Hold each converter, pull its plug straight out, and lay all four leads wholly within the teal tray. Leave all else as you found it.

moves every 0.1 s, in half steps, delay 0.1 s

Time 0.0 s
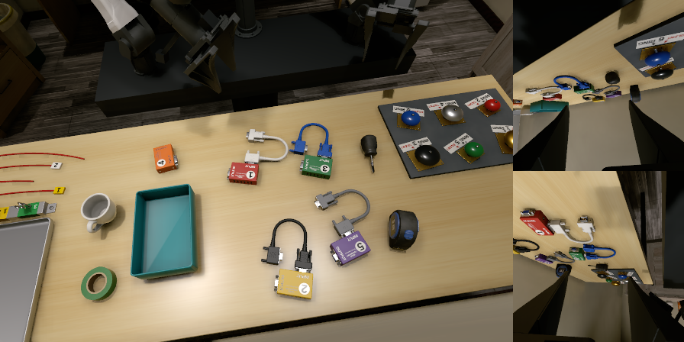C560 R485617376565569468541504591075 L575626393471564429593502464075

hold
R504492501514504486500 L515498473508490499500
R510480501535510464494 L536492429519474495500
R506470484559522442500 L535492383532466496500
R495462459580538426496 L519494344539462494500
R483456439589548416500 L497494323533462489500
R474452426595554412497 L468500324527464486500
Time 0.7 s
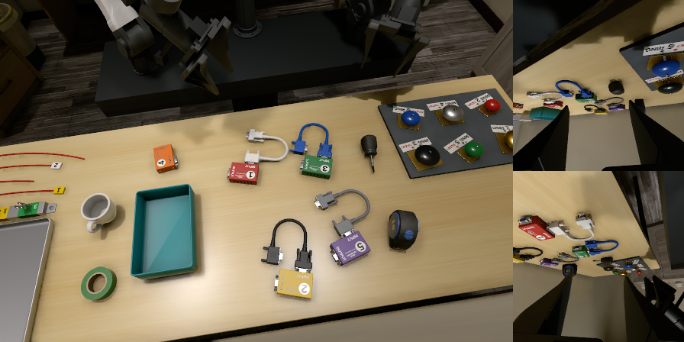C560 R483615371571564471551482584065 L573628386469575442593512465075

R467452418594556410500 L441506340520466485500
R463448414593558408496 L421506355516468487500
R460444411590558408500 L408504367509470486500
R457442409587560409496 L396504376505472488500
R455444407585560412500 L386504391502474488500
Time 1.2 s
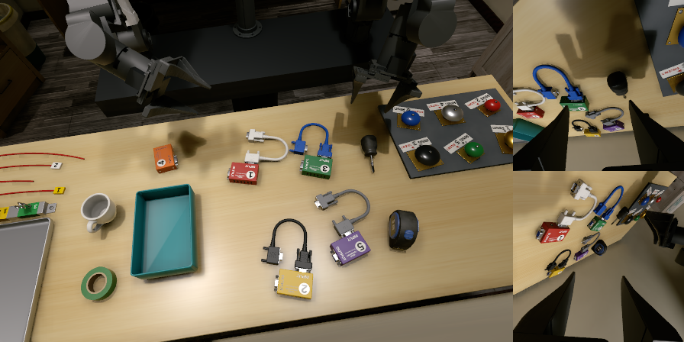C560 R473610353583544464555425536058 L561630360479587455596510475075

R451448409582560415500 L377506407499476489500
R450458413577558421500 L371508423499476489500
R452470418568556432496 L365510436500478487500
R459482431555548444500 L363512448499478489500
R468492447543538458500 L360514461498478490500
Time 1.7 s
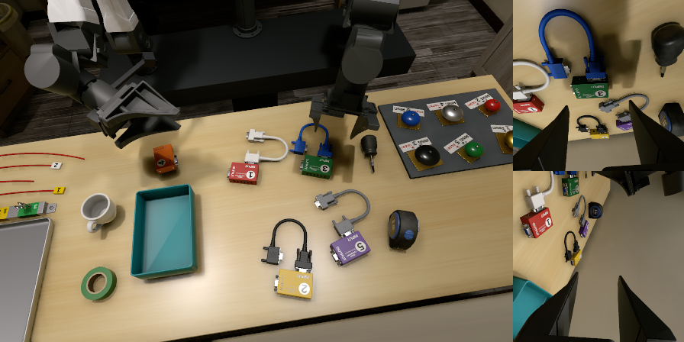C560 R464605336581528449521404481050 L538631344487588455598505481075

R477500465530526473500 L360516477495478491500
R484506476 L362516491495480491500
R488510487 L359516497494482492500
L359514497491486495500
L371520491488488498500
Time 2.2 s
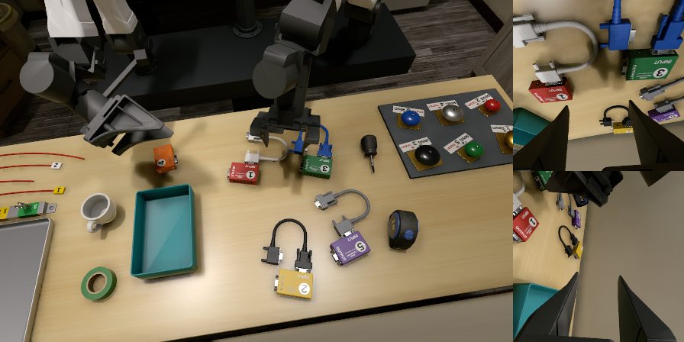C560 R460604330578524442501408462050 L511633338492587451599501485075

L392528482487492503500
L433546483492494501500
L479564490498496496500
L504562493502496494500
L512548495
